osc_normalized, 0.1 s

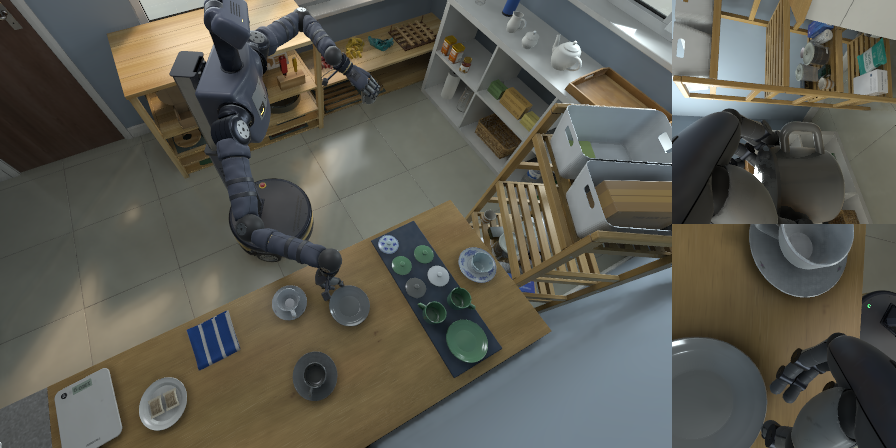R 462 -643 68, 57 0 -82, -82 5 -57, 24, tips 15 28 124, 24 66 125, 6 66 125, -10 40 66, -21 39 60. L 545 231 182, 51 35 -78, -64 76 -9, 66, tips 15 -9 124, 21 -91 127, 4 -91 125, -12 -90 121, -27 -90 109. Base. Camera 469 -972 1201, -2 45 -89, 100 6 1

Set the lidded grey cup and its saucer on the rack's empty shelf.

[-0.061, -0.064, -0.006, -0.008, 0.015, -0.087, 0.50, 0.000, 0.000, 0.000, 0.000, 0.000, 0.000, 0.000, 0.000, 0.000, 0.000, 0.000, 0.000, 0.000, 0.000, 0.000, 0.000, 0.000, 0.000, 0.000, 0.000, 0.000, -0.07, 0.000, 0.000, 0.000, 0.000, 0.000, 0.000, 0.000, 0.000, 0.000, 0.000, 0.000, 0.000, 0.000, 0.000, 0.000, 0.000, 0.000, 0.000]
